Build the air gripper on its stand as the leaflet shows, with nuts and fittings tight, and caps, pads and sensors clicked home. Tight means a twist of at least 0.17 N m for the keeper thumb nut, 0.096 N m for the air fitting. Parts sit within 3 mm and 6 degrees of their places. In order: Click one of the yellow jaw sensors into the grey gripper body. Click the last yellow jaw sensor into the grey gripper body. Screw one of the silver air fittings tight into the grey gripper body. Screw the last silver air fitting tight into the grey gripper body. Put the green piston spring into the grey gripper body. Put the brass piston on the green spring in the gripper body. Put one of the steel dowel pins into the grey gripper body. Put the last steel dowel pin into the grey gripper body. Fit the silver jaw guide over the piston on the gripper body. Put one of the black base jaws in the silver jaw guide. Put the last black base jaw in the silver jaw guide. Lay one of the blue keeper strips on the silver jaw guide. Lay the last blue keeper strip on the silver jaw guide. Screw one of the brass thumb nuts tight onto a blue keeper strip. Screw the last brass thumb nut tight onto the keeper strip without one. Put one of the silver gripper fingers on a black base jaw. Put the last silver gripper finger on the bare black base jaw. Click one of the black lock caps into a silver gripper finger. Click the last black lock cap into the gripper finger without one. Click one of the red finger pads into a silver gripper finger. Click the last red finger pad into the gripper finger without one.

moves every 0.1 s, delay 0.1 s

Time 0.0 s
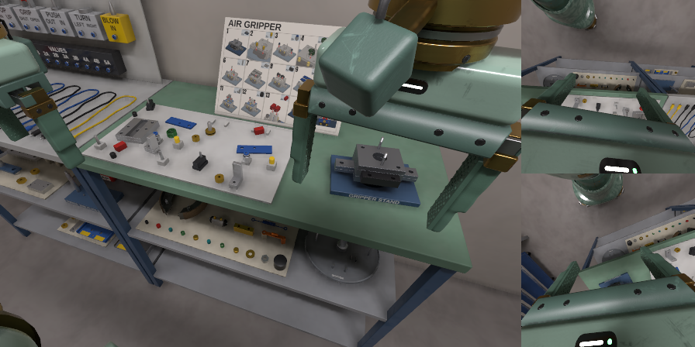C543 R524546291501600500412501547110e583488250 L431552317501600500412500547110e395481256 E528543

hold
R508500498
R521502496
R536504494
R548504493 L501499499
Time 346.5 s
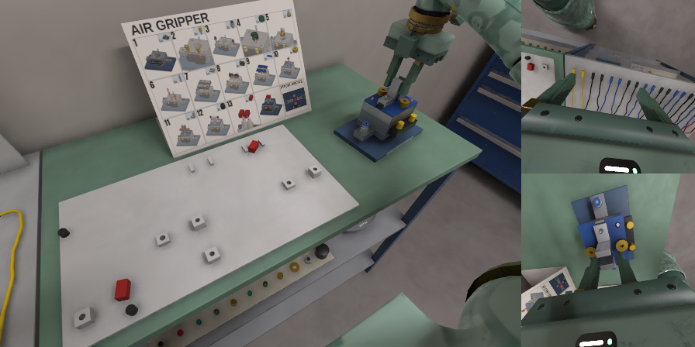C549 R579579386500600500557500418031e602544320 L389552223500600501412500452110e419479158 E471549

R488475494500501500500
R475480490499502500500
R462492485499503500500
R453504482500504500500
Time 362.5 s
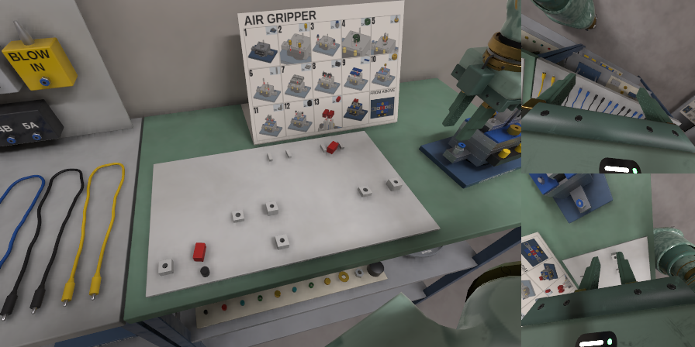C549 R586578342501600501514501401030e628530283 L389552223500600501412500452110e419479159 E471549

R448509475499506501500
R449509475499506501500
R449509476499506501500
R449509476499506501500
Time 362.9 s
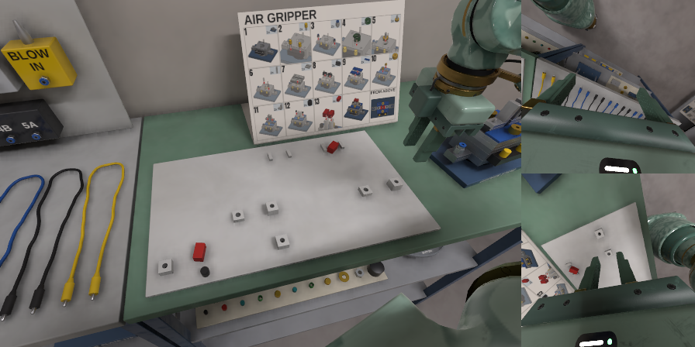C549 R564582332501600501505501400030e625532292 L389552223500600501412500452110e419479159 E471549

R448509475499506501500
R448509475499506501500
R449509475499505501500e464522545
R449509476499505501500e456520545
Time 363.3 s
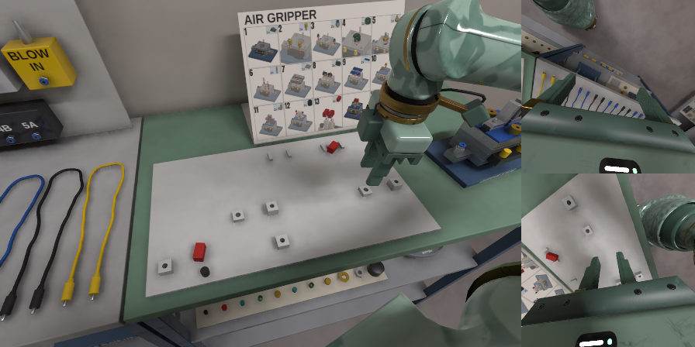C549 R543585321500600501496501400030e613541310 L389552223500600501412500452110e419479159 E471549

R449508476499506500500
R449508476499506500500
R450508476500506501500
R450508476500506501500
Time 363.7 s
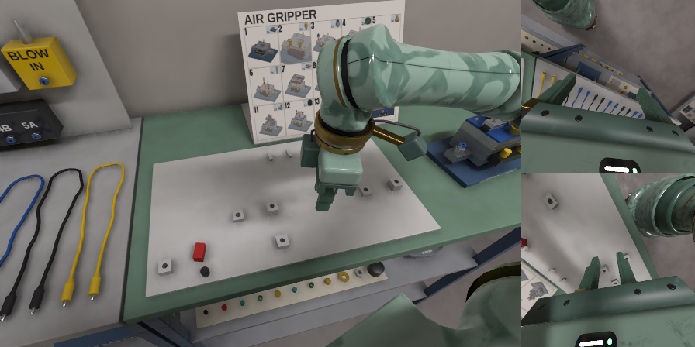C549 R521589311501600501488501401030e590547328 L389552223500600501412500452110e419479158 E471549

R450508475499506501500
R449508475499506500500e434506517
R450508476500506500500e435507510
R450509476500506501500
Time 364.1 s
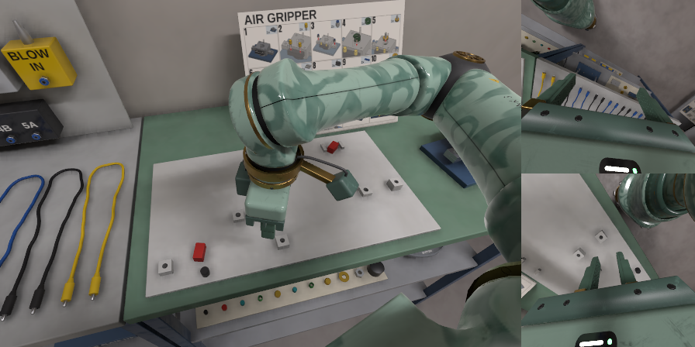C549 R497594300501600501478501402030e561549336 L389552223500600501412500452110e419479159 E471549

R450510477499506501500
R455513480499505501500
R464517483500504501500e462516492
R478521489500503502500
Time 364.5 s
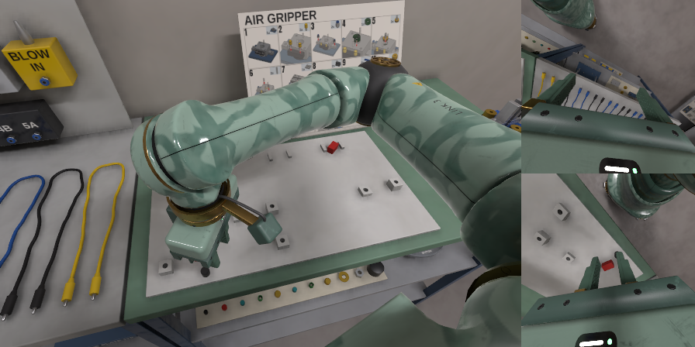C549 R481599293501600501472501404030e538552334 L389552223500600501412500452110e419479159 E471549

R491522496
R498514500
R500505500
hold
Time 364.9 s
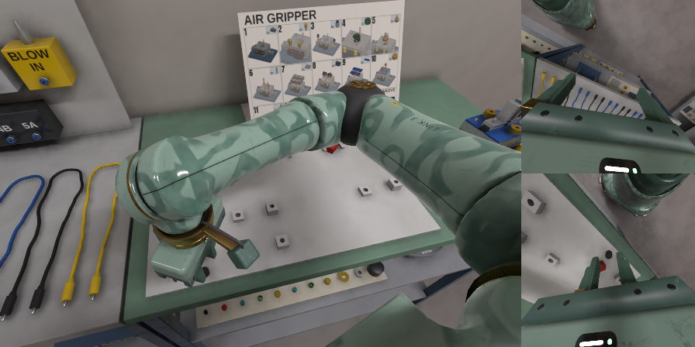C549 R478605291500600500471500404030e537558332 L389552223500600501412500452110e419479158 E471549

hold
hold
R501508500
R501516500
R500517500
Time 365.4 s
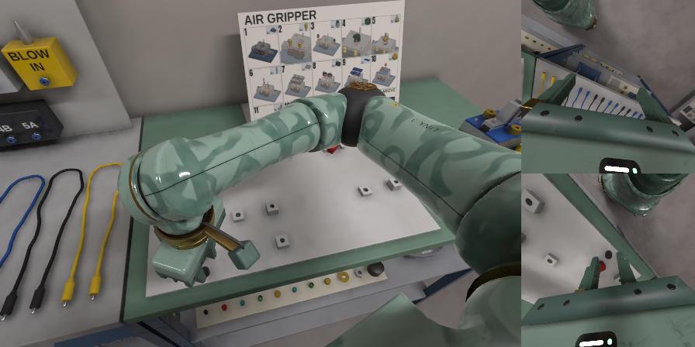C549 R478607291500600500471500404030e538561332 L389552223500600501412500452110e419479159 E471549

R500514500
R501508499
hold
hold
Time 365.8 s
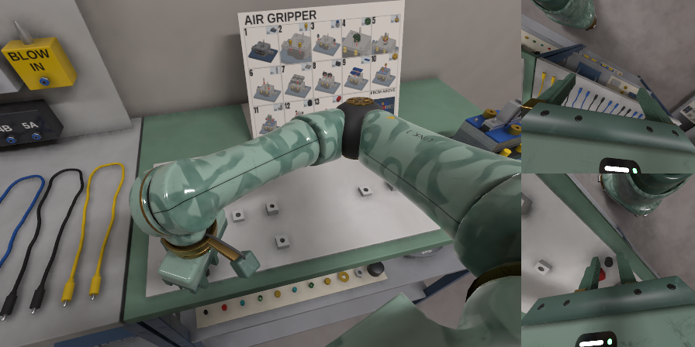C549 R478612291500600500471500404030e538564331 L389552223500600501412500452110e419479159 E471549

R500500500500500500470
hold
hold
hold
